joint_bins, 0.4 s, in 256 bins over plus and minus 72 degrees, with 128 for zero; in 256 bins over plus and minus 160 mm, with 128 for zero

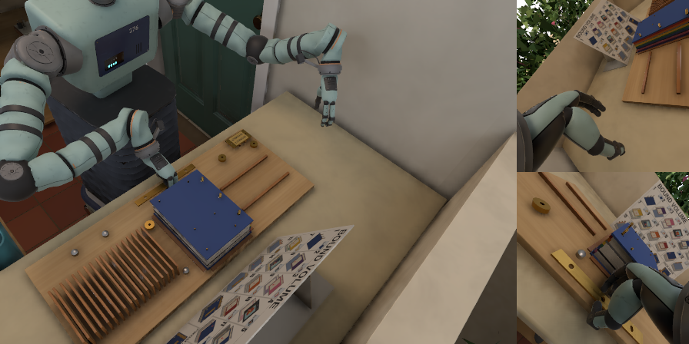R joints 64 62 -71 138 65 -111 133, 426 -163 15, 1 0 -100, 99 -12 1, 11, tips 14 20 90, 15 50 91, 5 37 63. L joints 70 32 0 69 89 -116 13, 667 228 168, 0 0 -100, -73 68 0, 60, tips 13 -3 104, 18 -76 105, 4 -76 105. Torso joints 181. Base. Camera 913 -549 858, -30 55 -78, 81 58 10

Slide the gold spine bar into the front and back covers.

128 128 128 128 128 128 128 0 128 134 126 128 126 125 128 128 126 128 128 128 128 128 128 128 189 128 128 128 128 128 128 128 128 128 128 128 128 128
